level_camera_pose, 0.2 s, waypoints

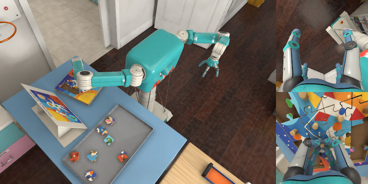R -382 1238 965, -1 100 1, -100 -1 -5, 7, tips 0 -10 123, 10 0 123, 0 11 123, -10 0 123. L 575 1066 967, 0 100 0, -65 0 -76, 126, tips 0 73 123, 73 0 123, 0 -73 123, -73 0 123. Base. Camera 1277, 4 82 58, 100 -5 0
R405809491499600501400499495007t500500500i500500500m500500500r500500500 L644766492500600500435500424126t500500500i500500500m500500500r500500500 B500500500

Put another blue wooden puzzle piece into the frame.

R404809491499600501400499495016t500495500i505500500m500505500r495500500
